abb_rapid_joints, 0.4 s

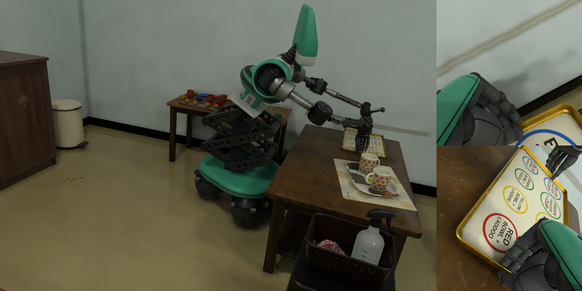R joints 92 3 -80 52 90 -50 -53, 643 123 483, 7 0 -100, 2 100 0, 1, tips 14 36 123, 18 52 125, 3 53 126, -12 53 122, -27 50 109. L joints 85 46 -64 49 30 -65 110, 723 544 486, 28 1 -96, -2 -100 -2, 4, tips 16 -32 126, 21 -51 125, 4 -51 125, -12 -51 121, -27 -50 109. Torso joints 14. Base. Camera 490 -1860 1183, -31 87 -38, 93 36 8
T_ROB_R: MoveAbsJ [92.2,2.8,-79.9,51.7,89.6,-50.3,-52.8], vmax, fine, tool0;
T_ROB_R: g_MoveTo 1.3;
T_ROB_R: Set_thumb [14.0,36.1,123.4];
T_ROB_R: Set_index [18.2,52.4,124.7];
T_ROB_R: Set_middle [3.4,52.5,126.2];
T_ROB_R: Set_ring [-11.5,52.5,121.8];
T_ROB_R: Set_little [-27.3,50.1,109.4];
T_ROB_L: MoveAbsJ [84.9,45.7,-64.5,48.9,29.8,-64.6,109.9], vmax, fine, tool0;
T_ROB_L: g_MoveTo 4.2;
T_ROB_L: Set_thumb [15.8,-31.7,125.8];
T_ROB_L: Set_index [21.1,-50.6,124.9];
T_ROB_L: Set_middle [3.7,-51.2,124.7];
T_ROB_L: Set_ring [-12.1,-51.4,121.2];
T_ROB_L: Set_little [-27.2,-50.5,108.9];
Set_torso [14.0];
Set_base [0.0,0.0,0.0];

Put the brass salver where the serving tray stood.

T_ROB_R: MoveAbsJ [94.4,4.5,-79.3,56.1,88.6,-52.5,-48.8], vmax, fine, tool0;
T_ROB_R: g_MoveTo 29.2;
T_ROB_R: Set_thumb [15.1,24.4,124.4];
T_ROB_R: Set_index [19.5,67.3,125.9];
T_ROB_R: Set_middle [4.6,67.5,124.8];
T_ROB_R: Set_ring [-12.1,65.8,121.6];
T_ROB_R: Set_little [-27.3,66.3,109.3];
T_ROB_L: MoveAbsJ [85.9,48.8,-63.2,54.8,30.3,-69.0,109.2], vmax, fine, tool0;
T_ROB_L: g_MoveTo 28.1;
T_ROB_L: Set_thumb [15.4,-24.1,124.3];
T_ROB_L: Set_index [21.2,-67.4,125.5];
T_ROB_L: Set_middle [3.7,-67.6,125.5];
T_ROB_L: Set_ring [-12.1,-68.3,121.9];
T_ROB_L: Set_little [-28.1,-67.5,108.8];
